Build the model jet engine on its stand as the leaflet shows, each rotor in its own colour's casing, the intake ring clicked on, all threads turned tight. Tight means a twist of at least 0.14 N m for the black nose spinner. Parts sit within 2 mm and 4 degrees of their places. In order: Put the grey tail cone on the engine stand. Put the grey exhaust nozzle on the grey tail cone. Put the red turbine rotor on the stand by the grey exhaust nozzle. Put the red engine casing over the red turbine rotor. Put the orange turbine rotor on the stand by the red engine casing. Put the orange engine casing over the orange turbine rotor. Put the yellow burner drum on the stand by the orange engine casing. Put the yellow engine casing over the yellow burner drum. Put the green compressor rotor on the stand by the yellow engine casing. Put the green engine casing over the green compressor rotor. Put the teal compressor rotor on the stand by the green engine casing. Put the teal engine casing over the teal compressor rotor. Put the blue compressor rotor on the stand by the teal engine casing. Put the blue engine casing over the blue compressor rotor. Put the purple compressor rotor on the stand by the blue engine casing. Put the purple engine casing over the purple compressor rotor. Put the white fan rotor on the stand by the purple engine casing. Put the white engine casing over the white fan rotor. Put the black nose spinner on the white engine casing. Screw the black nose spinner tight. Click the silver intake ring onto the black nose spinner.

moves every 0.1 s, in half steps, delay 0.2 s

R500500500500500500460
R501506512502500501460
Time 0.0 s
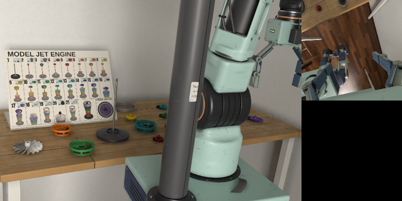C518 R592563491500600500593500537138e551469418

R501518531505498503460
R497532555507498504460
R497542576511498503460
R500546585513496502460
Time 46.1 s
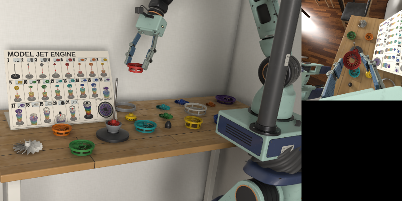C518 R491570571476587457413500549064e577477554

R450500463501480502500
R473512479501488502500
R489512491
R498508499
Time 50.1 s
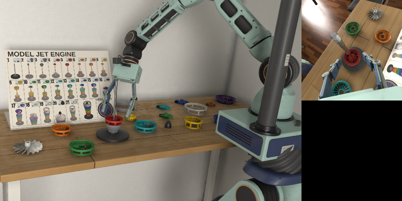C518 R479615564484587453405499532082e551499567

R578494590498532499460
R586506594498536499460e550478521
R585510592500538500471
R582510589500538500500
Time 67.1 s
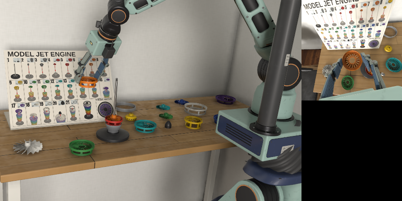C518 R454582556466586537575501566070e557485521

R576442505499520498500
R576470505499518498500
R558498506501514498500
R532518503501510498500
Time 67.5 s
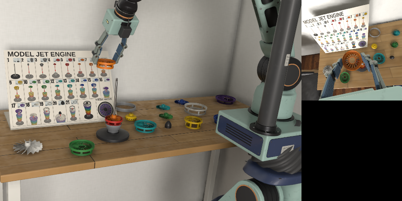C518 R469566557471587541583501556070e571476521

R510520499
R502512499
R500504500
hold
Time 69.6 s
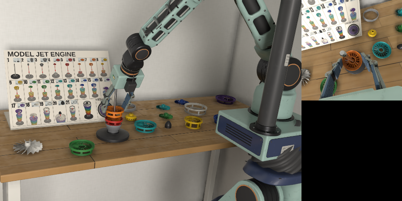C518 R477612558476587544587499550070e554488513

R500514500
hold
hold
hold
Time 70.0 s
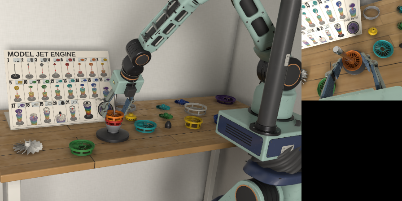C518 R477615558476587544587500550070e552490512

R500500500500500500518
hold
hold
hold
hold
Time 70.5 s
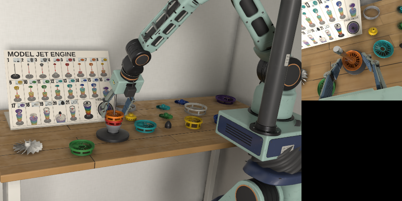C518 R477615558475587544587500550076e552490511

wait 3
R503480495
R507456490
R511436486
R508426491
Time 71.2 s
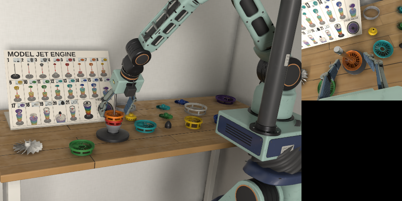C518 R477614557475587544587500550088e553489512

R503426516500504500500
R496434545500508500500
R486458573500510500500
R480480589500512500500
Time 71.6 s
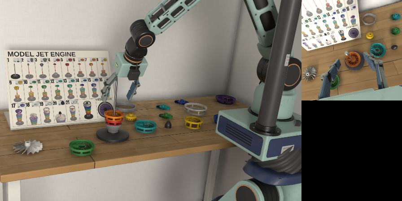C518 R479598557475586544587500549088e563482515

R480496597500514500500
R485504600500514500460
R495512599502512499460
R506520598502512501460
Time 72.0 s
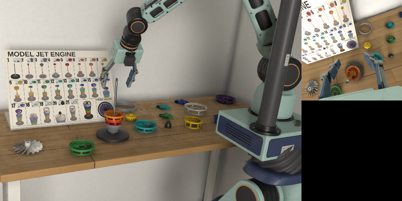C518 R475592575480587545591500541088e560482523

R524534583501510502460
R541550569501510502465
R551562554500508500500
R553568539500506500500
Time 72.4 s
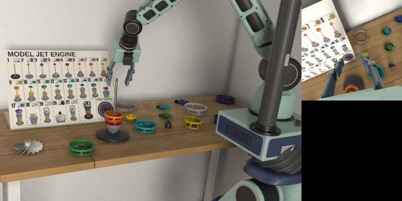C518 R477597596484587547595500532055e553487531

R546572528502506501500
R534570517
R517556508500502500500
R507536504
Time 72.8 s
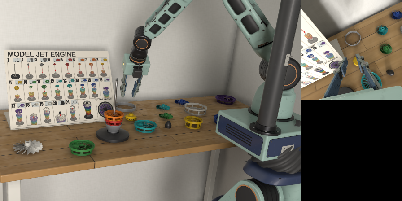C518 R488612605486587548596500527034e548491533

R502520501
hold
hold
hold
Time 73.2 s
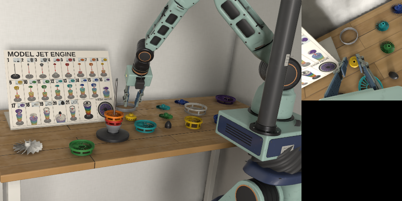C518 R490621606487587548597500526034e544495533

R502512499
R504524499
R504530499
R504528499
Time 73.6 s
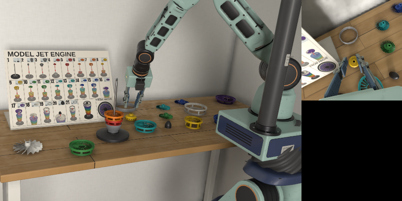C518 R491623606487587548597500526034e543496533

R502526499
R502520499
R500510500
hold
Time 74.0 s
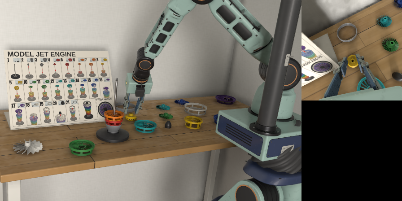C518 R491629606487587548597500526034e539500532

hold
R500502500500500500466
hold
R500500500
hold
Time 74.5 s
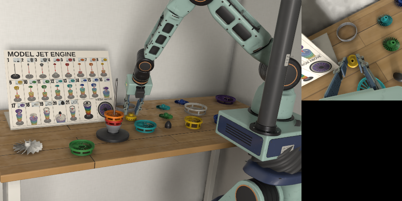C518 R491630606487587548597500526034e539501532

hold
hold
hold
hold
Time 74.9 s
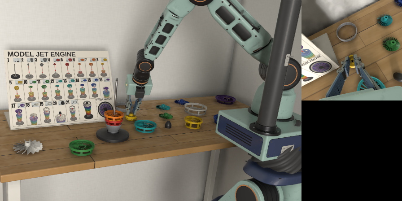C518 R491630606487587548597500526016e539501532

hold
hold
R499476498
R499450496
R497428490
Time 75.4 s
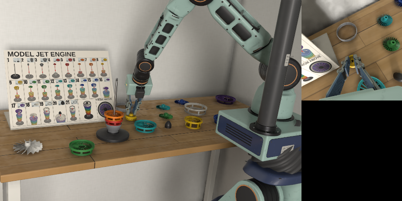C518 R491629606487587548597500526016e539501532

R496420485
R493410475
R491408467
R488410458499498498500
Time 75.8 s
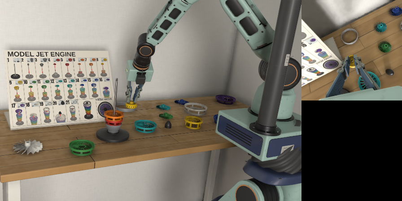C518 R490613603486587548596501526016e547492531

R486412450
R481414443
R480418437502498499500
R480424431
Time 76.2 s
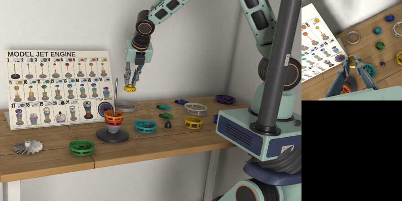C518 R488593593486587548596500527016e560482528

R478430425
R475436420500498500500
R475442420
R475450422499498498500
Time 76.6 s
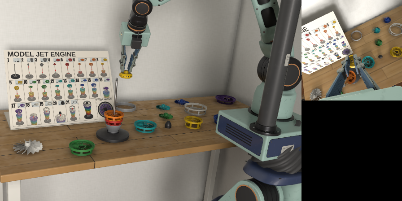C518 R483576578485586548596500529016e569477523

R477460428
R484480446500498500500
R491502467
R496510485
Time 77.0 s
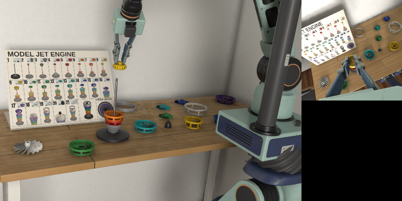C518 R478566561485586548595499530016e571477520

R496508495
R500504500
R501502502
hold
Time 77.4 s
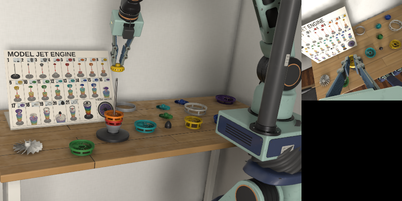C518 R477567558485586548595500531016e570477518

hold
hold
R500514500
R500528500
R498528501
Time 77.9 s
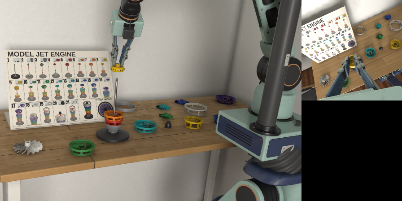C518 R477567558485586548595500531016e570477518

R500520500
R500514500
R500512500
hold
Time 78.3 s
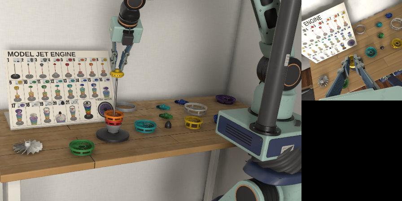C518 R477573558485586548595500531016e568478518

hold
hold
R500518500
R500540500
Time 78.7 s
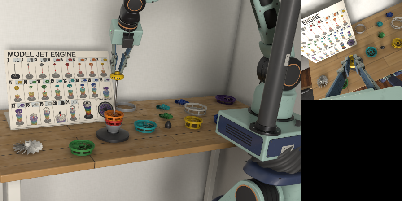C518 R477574558485586548595500531016e568479517

R500560500
R500570500
R500574500
R500576500
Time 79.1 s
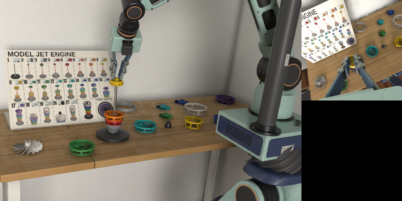C518 R477582558485586548595499531016e565480516

R500572500
R500568500
R500550500
R500536500
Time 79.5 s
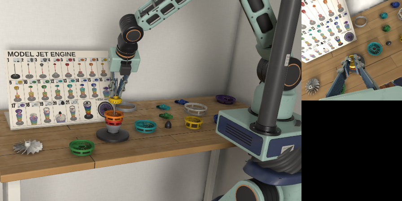C518 R477599558485586548595499531016e557486513

R500524500
R500514500
R500506500
R500502500500500500518
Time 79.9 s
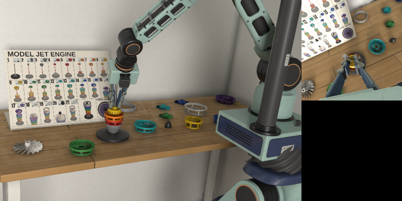C518 R477608558485586548595500531016e553490511

hold
hold
hold
hold
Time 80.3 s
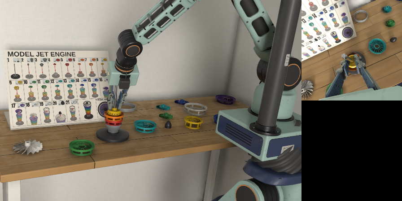C518 R477608558485586548595500531026e552490511

hold
R503480489
R508458477
R517442466500502500500
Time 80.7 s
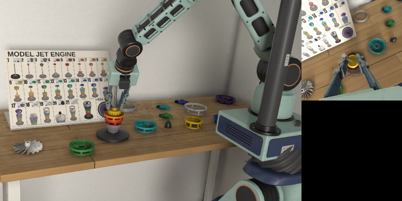C518 R477608558485586548595499531034e552490511

R523440464500504500500
R516462477e529482492
R506486492e510498483
R500500500499502498540e500506479
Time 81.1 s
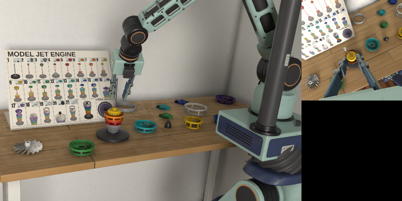C518 R481596551485586548596500529034e561484511

R526494495500508500540e516496483
R563484486500516500540e541480490
R588490489500524500540
R597510503500528500539
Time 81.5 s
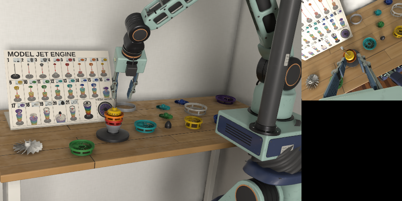C518 R485594550487586549597500525049e564483507

R598526522499532498500
R594530535499534498500
R589528547499534498500
R581526556499532498500
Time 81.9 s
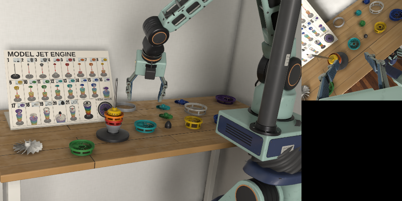C518 R506597552498587550600500503094e572479507

R577528565500532500500
R573528571500532500500
R570526576499532498500
R566526577499532498500
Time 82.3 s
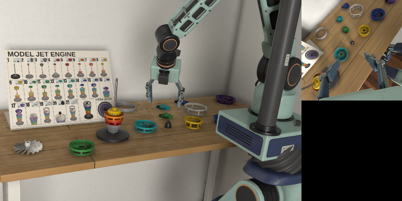C518 R524603565510587549598501479094e573478510

R564528577500532500500
R564526577502530499500
R567526579502530499500
R564526577500530500500
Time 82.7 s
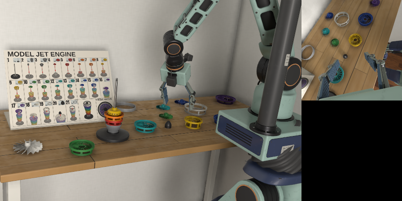C518 R538609582522587545590500456094e567479515

R558530571500528500500
R549534563502524499500
R533534542502516499500
R519534522501508502500
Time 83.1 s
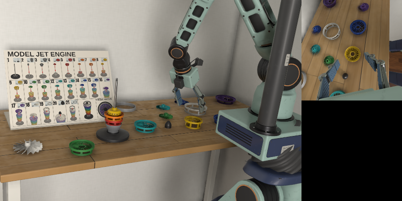C518 R552616598532587538578499437094e557484524

R507522508501502502500
hold
hold
hold
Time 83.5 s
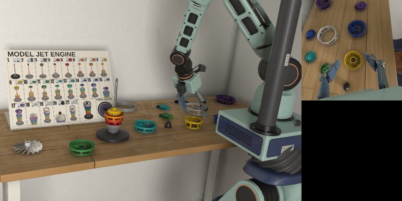C518 R556622602534587537574500433094e550489529

R502512501
R507526502
R506530500
R502526499
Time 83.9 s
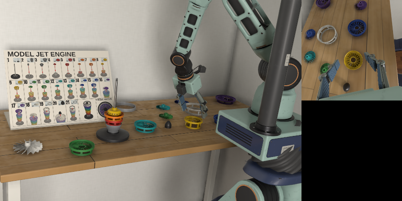C518 R556623603533587537574500433094e549490529

R500524500
R500520500
R500510500
R500504500
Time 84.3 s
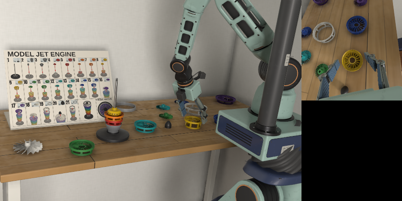C518 R557629603534587537574500433094e545494530

hold
R500500500500500500460
R500498500500500500460
R500500500500500500460
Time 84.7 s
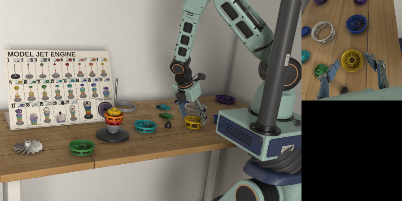C518 R557630603533587537574500433094e543495531

R500500500500500500460
R500500500500500500460
R500500500500500500490
R500500500500500500490
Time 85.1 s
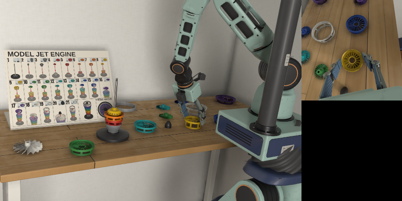C518 R557630603534587537574500433077e544495531

R500500500500500500490
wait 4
R498478499
R493454496500498500500
R485438490500494500500
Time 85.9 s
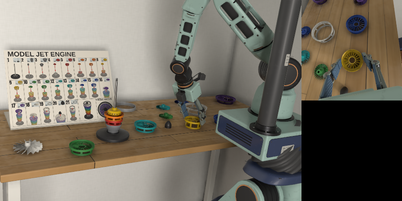C518 R557630603534587537574500433077e544495531

R470430482500490500500
R452430472499482498500
R440438465501476498500
R430442460501474498500
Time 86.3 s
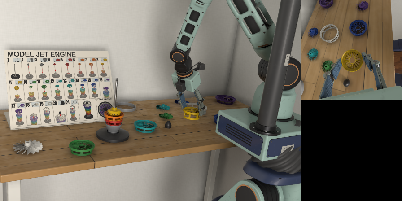C518 R553617600531587538577501436077e554486526

R425444457500472500500
R426446459500472500500
R423446458500472500500
R423448456500472500500
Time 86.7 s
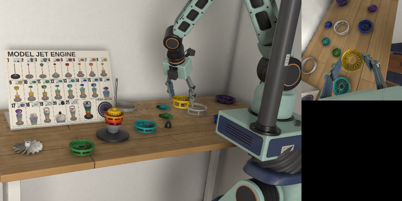C518 R538604592523587544588500453077e566479520

R423446456500470500500
R423446458500470500500
R425448457500472500500e518492511
R423448456500472500500e514492521
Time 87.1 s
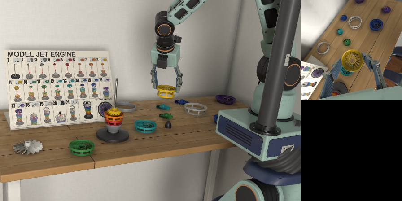C518 R522592583513587548596500473077e573476518

R426448459500472500500e509494516
R425446457500470500500e502498508
R425446457500472500500
R423446458500472500500
